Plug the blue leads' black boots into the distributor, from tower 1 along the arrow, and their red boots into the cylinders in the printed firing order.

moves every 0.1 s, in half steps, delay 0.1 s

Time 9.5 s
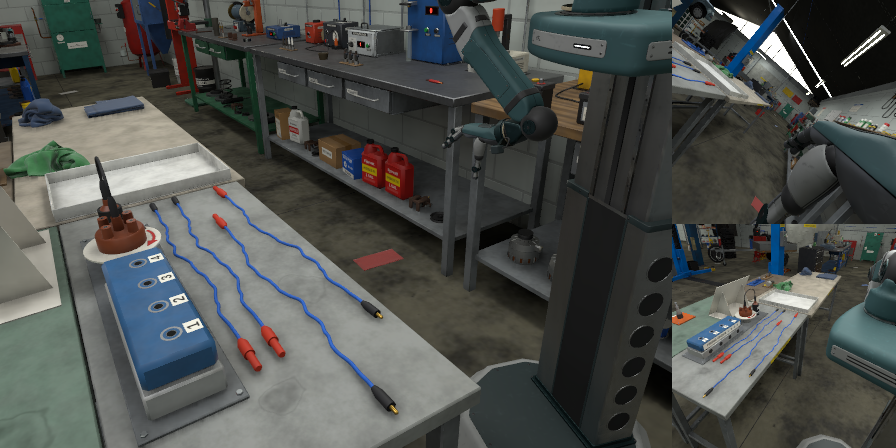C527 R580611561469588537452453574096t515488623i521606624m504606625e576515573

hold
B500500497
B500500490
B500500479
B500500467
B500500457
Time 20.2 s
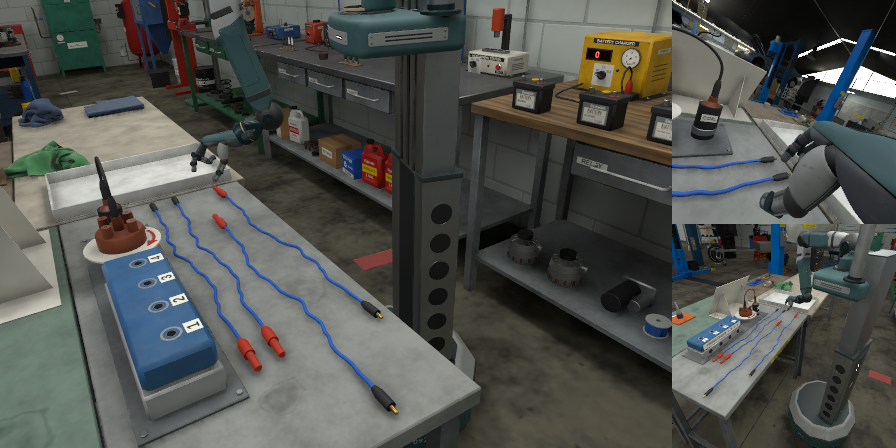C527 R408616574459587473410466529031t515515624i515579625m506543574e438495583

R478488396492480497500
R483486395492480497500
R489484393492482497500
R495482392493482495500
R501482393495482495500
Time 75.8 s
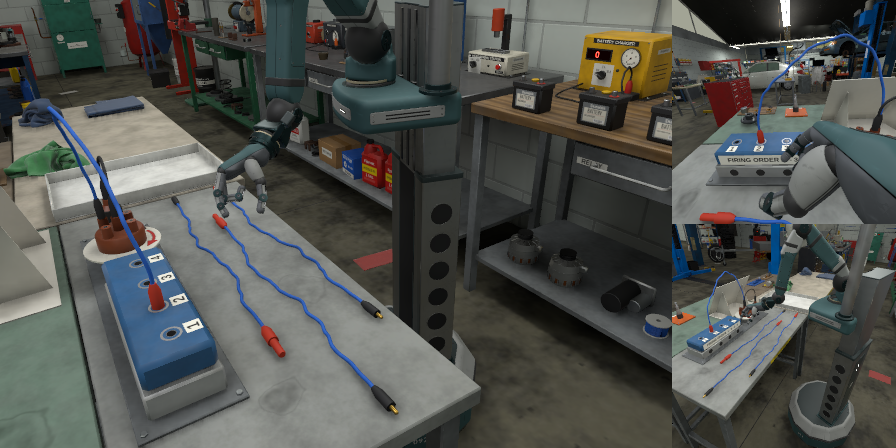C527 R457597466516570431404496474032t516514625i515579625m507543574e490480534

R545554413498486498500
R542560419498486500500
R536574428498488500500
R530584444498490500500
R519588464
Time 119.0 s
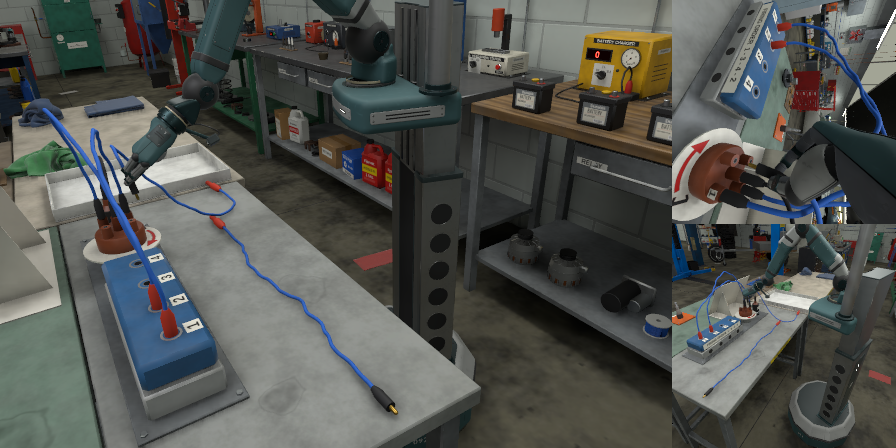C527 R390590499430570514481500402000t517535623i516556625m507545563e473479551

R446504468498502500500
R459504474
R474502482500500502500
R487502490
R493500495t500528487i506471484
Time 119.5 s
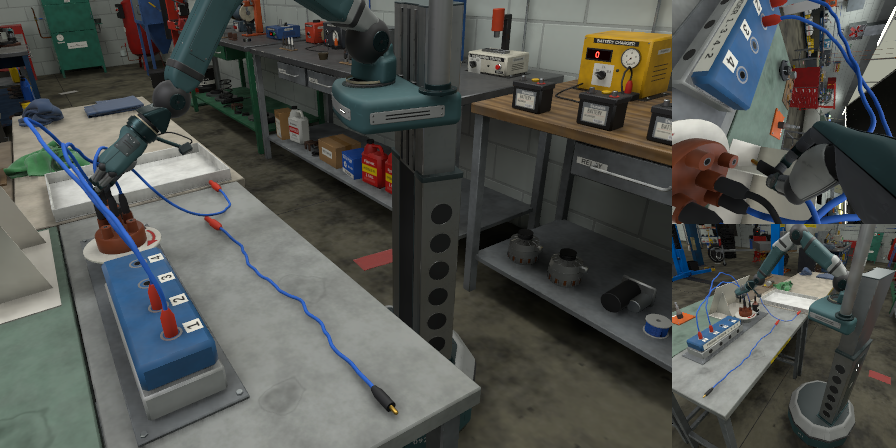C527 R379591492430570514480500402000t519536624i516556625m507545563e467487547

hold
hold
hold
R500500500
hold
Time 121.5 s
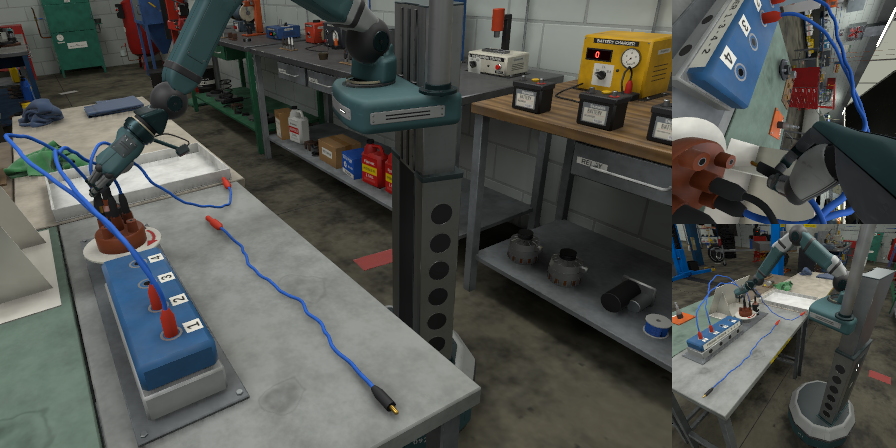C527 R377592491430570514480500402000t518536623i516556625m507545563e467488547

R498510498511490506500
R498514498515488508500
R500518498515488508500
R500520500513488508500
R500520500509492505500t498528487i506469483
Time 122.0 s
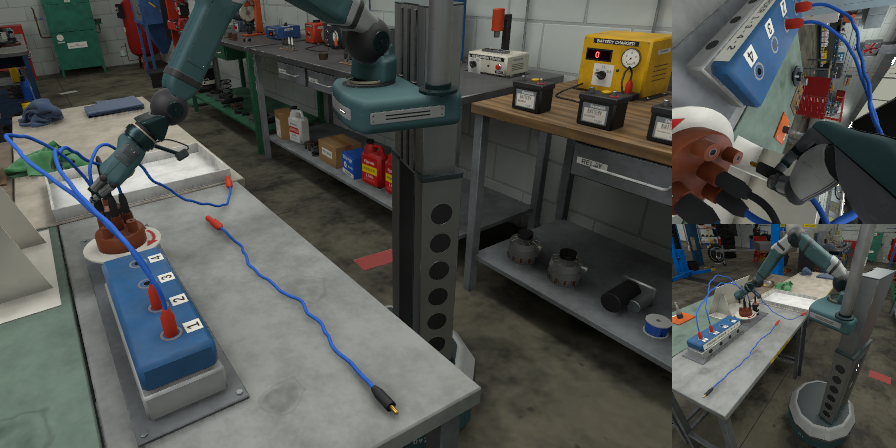C527 R377595491424563515489511401001t518535624i516556625m507545563e466490546

R500518500506496503500
R502512500
R502506500
R500504500
hold
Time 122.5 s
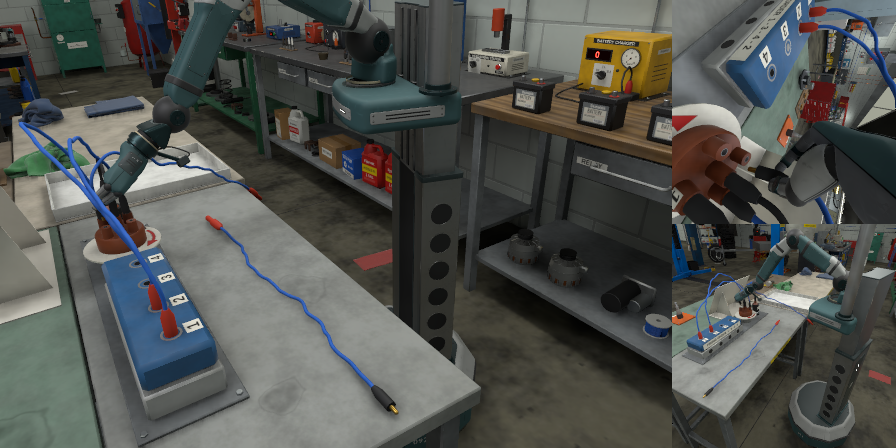C527 R377598491422561515492514401002t514534624i516557625m507545563e464493545

Rt503531486
hold
hold
Rt508531486
Rt509524491i504476488
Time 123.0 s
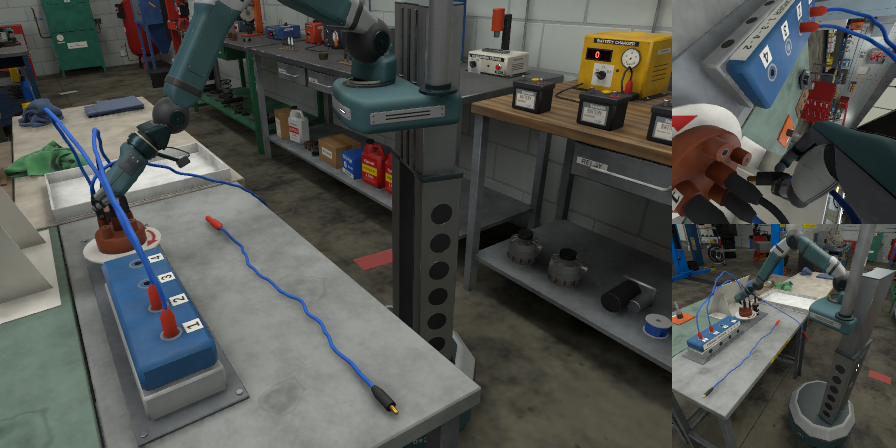C527 R377599491422561515492514401002t509534623i517557625m507545563e464493545

Rt509516495i502483493m500500499
Rt507516496i502483494
R500500500500500500500
R500500500496502499500t504518495
R502500500492504499500
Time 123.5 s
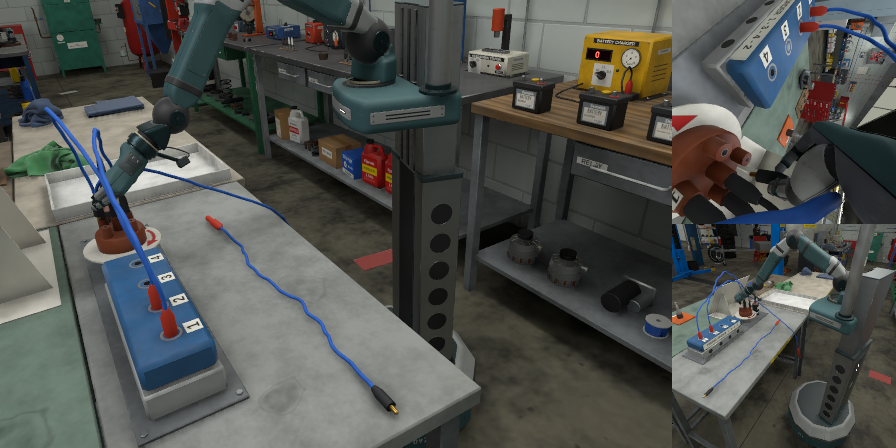C527 R377599490422561515492514401004t513531625i516557626m507545562e464493545

R502498500488508498500
R502498500482510497500
R504500501476514499500t502521493i504481492m500500501
R504500501474514498500t501524491i504477490
R504500501474514498500t502527490i504474488
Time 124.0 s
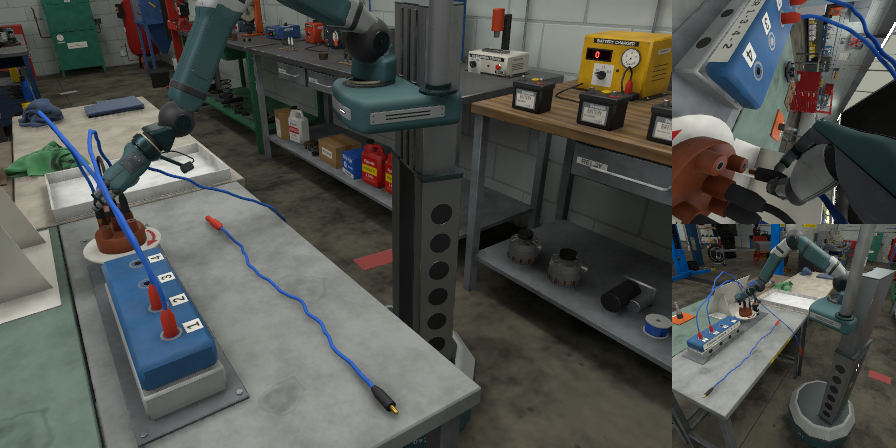C527 R378599490424564511483497402004t515532625i519557626m507545562e464493545

R502500500474512496500t503530488i501472485
R502500500478510497500t506533486i504469483
R502500502482508497500t507535484i506467482
R502500502488506498500i506468482
R502500500494502499500
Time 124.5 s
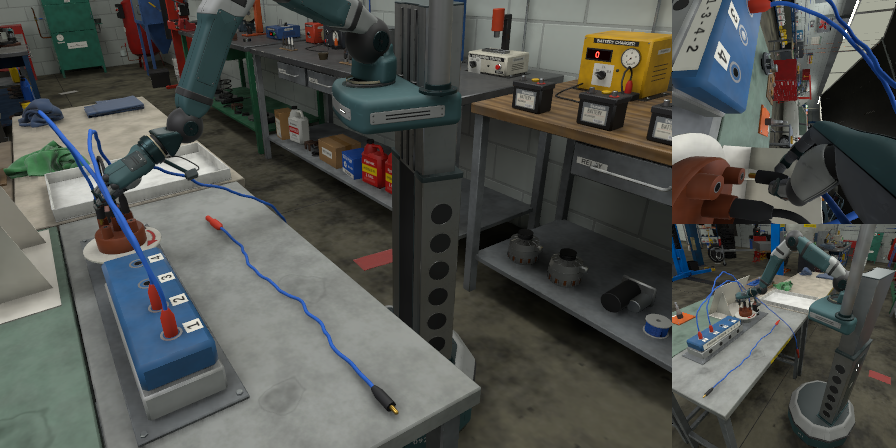C527 R378599490427568505473478406003t512532625i516556626m507545562e463494545

R500500500t507531487i505472486
R500500500498500500500t506524492i504479491m500500499
Rt505518495i502484494
R500500502500500500500
hold
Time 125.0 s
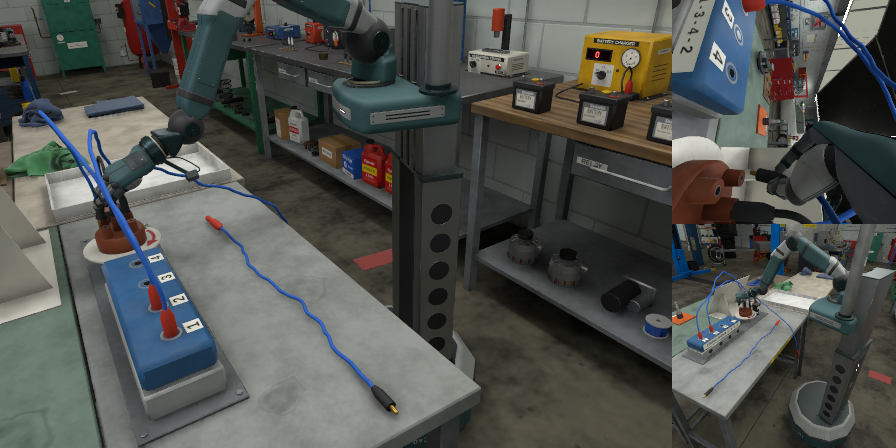C527 R378599490427568504472476407004t515531625i516557626m507545562e463494545

R500500500m500500501
hold
Rt499519494
hold
hold
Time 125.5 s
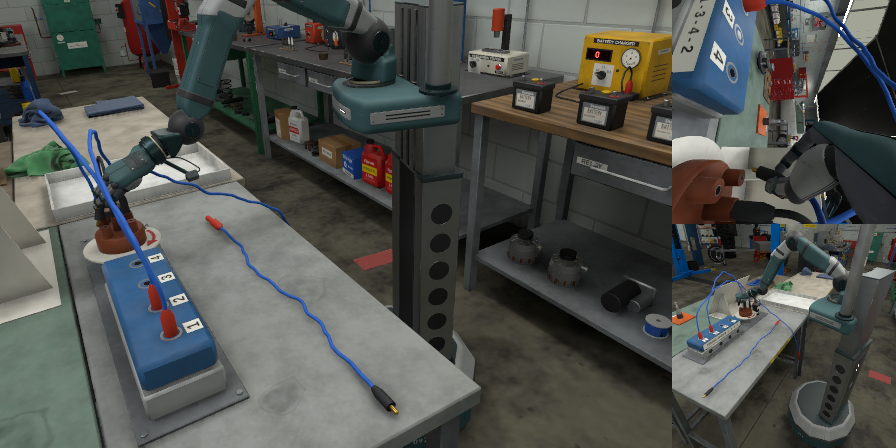C527 R378599490427568504472476407004t517531625i516557626m507545563e463495545

R500498500505498497500t499520493i503481492
R500498500511498493500t499523491i504478490
R498496498515496492500t500527489i505475488
R496496497522494489500t500530488i505473487
R496498497526492486500t501533486i505471485
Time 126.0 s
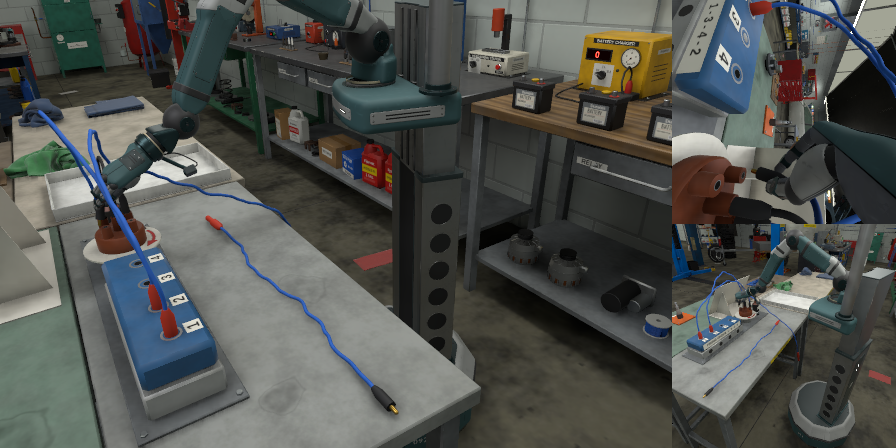C527 R378599490430571509474486405004t516531625i517556626m507545563e464493545

R496496497529490484500t502536483i506468482
R496496497527490484500
R499496496522490487500
R498498498516494490500t502532486i505470484
R500500500509496493500t502525490i504477489m500500499
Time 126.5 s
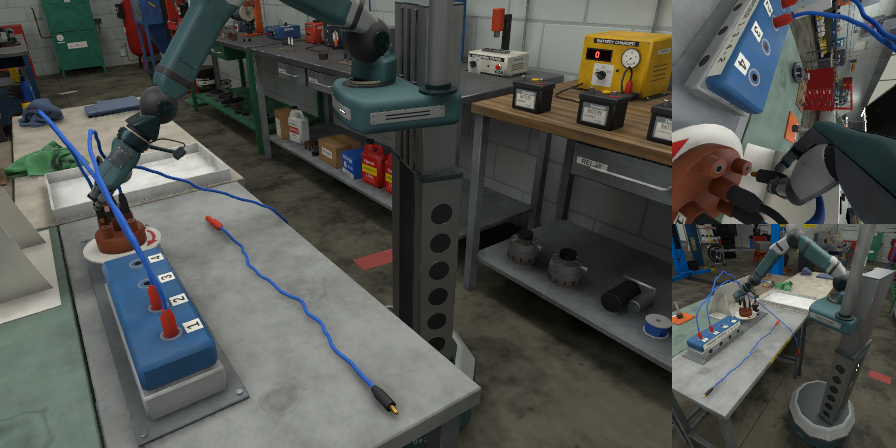C527 R378598490438576519481509402003t514532625i516556626m507545563e465492545

R500500500505498497500t502517495i502484494
Rt504518494i502483493
Rt504519494
Rm500500501
hold
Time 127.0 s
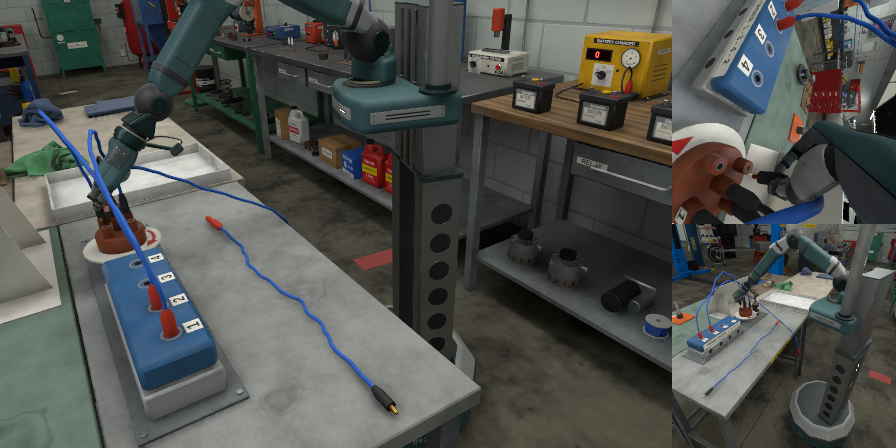C527 R378598490439577522483514402004t513531625i516556626m507545562e464492545

hold
hold
hold
hold
hold
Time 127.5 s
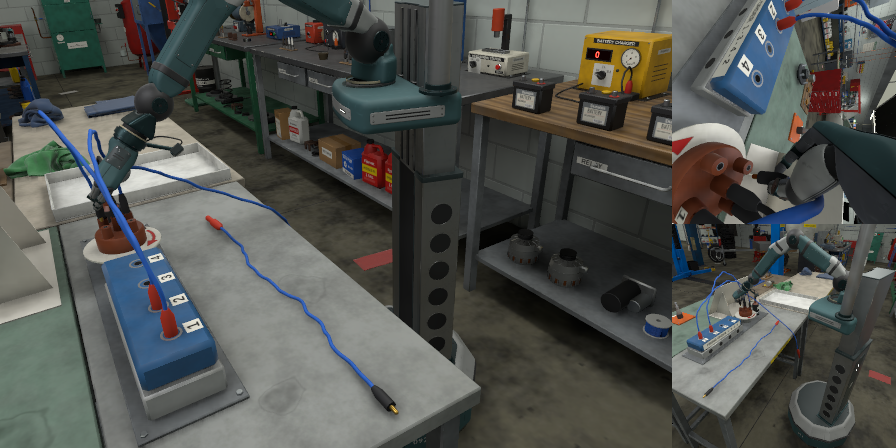C527 R378598490439577522483514402004t513531625i516556626m507545563e464492545

R500500500498504498500
R500500500495508495500
R500500500489512494500
R500498502485516494500
R500498502485518494500
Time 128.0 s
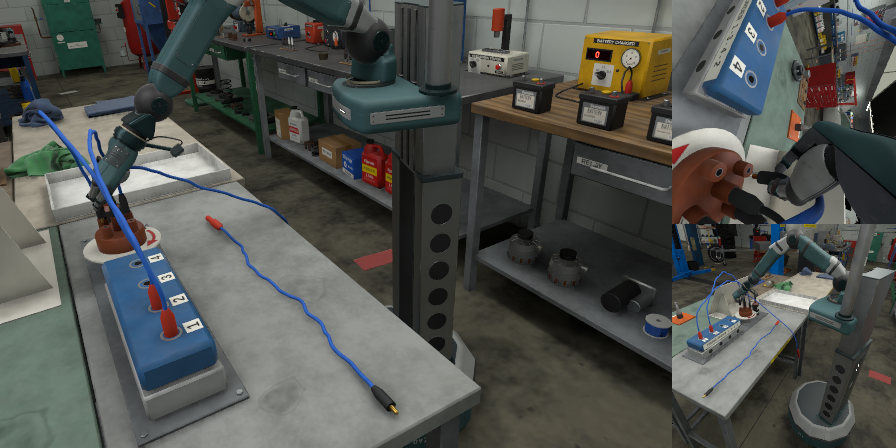C527 R378599490443580521477509403004t513531625i516556626m507545563e464492545

R498498500485516494500t504523493i504479492
R498500500489512494500t503522493i503481492
R500500502492508497500t503523492i504479491
Rt502520494i503482493
Rt503521493i504481493
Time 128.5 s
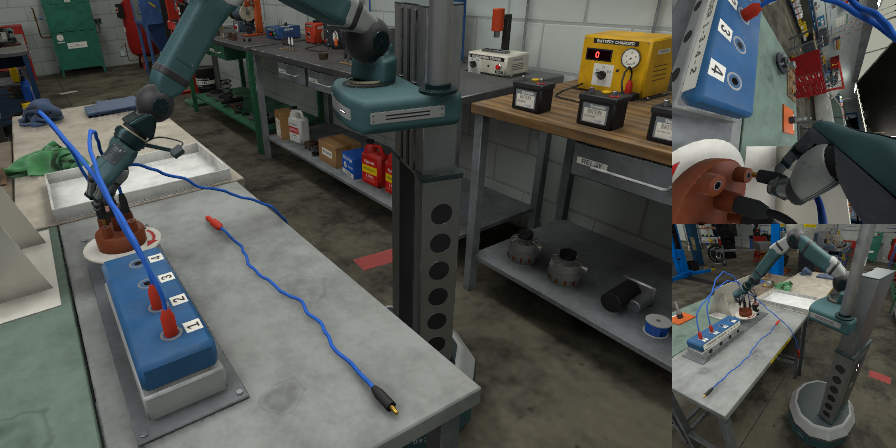C527 R378599490449584518466500406004t514531625i516556626m507545563e464492546

Rt502520493i503482493
Rt502520494
R500500500500500498500i499483493
Rt503520494
hold
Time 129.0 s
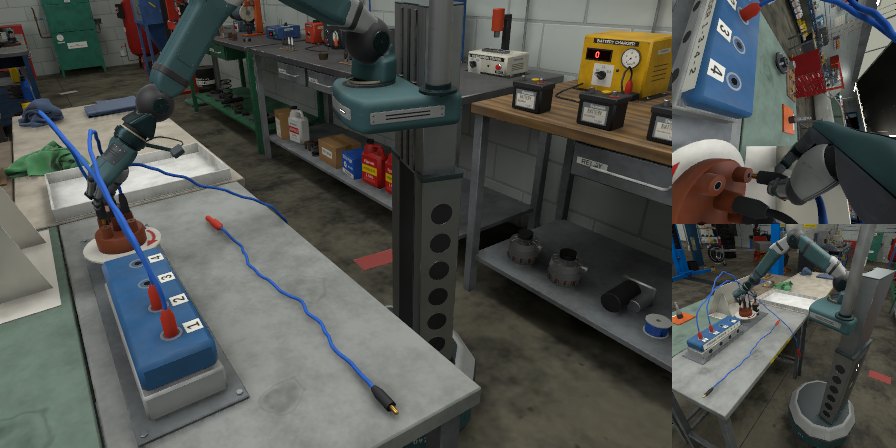C527 R378599490450584518466500406004t513531625i516556626m507545563e464492546

hold
R500498500
hold
hold
hold
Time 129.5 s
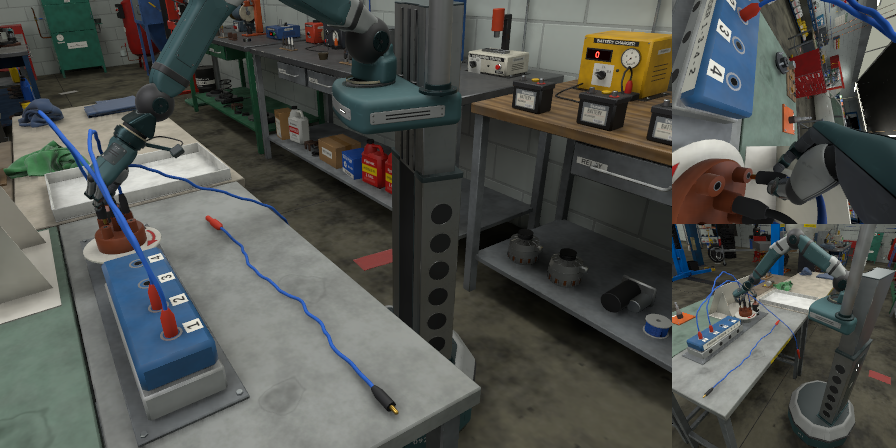C527 R378598490450585518466500406004t514531625i518556626m507545563e464492546

hold
Rt504520494
hold
hold
hold
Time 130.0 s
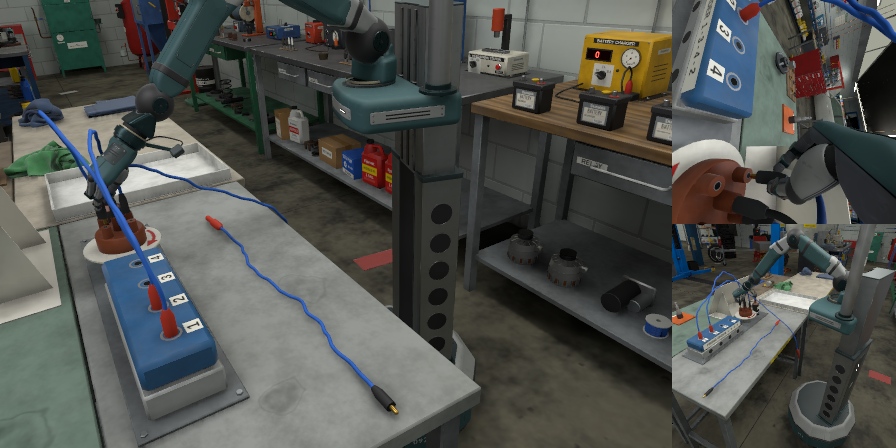C527 R378598490450585518466500406004t514531625i518556626m507545563e464492546

hold
hold
hold
hold
hold
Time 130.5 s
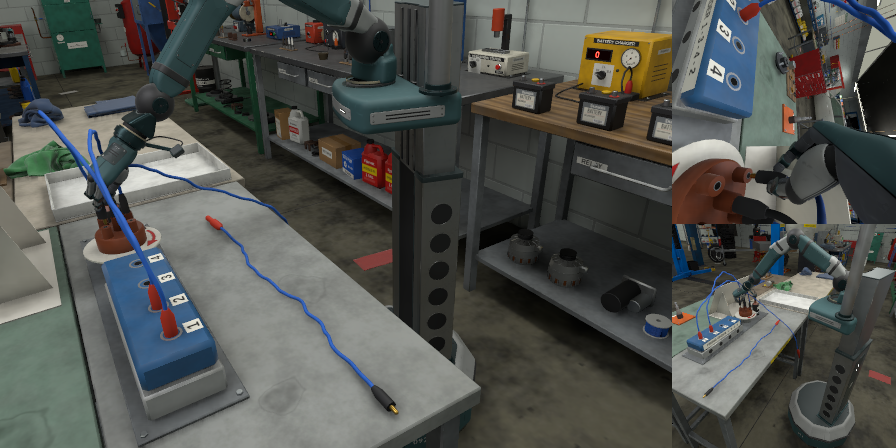C527 R378598490450585518466500406004t515531625i518556626m507545563e464492546

hold
hold
hold
hold
hold
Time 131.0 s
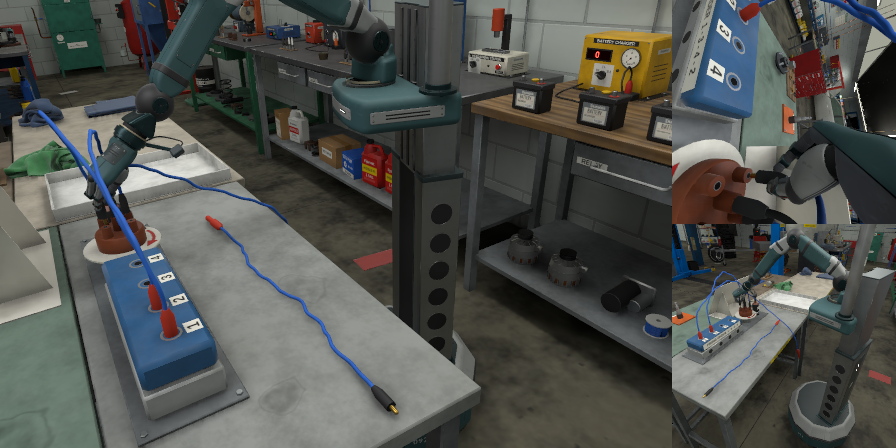C527 R378598490450585518466500406004t515531625i518556626m507545563e464492546

hold
Rt504520494
hold
hold
hold
